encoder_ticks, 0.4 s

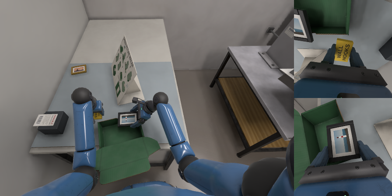R joints -13 11 95 39 -92 111, 497 22 99, 4 65 -76, 100 -4 1, 90. L joints 0 13 108 0 -109 -2, 534 216 135, 21 0 -98, 4 100 1, 44. Torso joints 781. Base. Camera 101 -9 818, 59 -7 -80, -12 -99 0
1905,2172,3128,2493,1000,3314,90,2049,2196,3278,2050,807,2021,44,781,0,0,2048

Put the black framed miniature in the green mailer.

1891,2177,3184,2493,958,3351,79,2049,2195,3279,2051,807,2021,42,781,1,0,2048
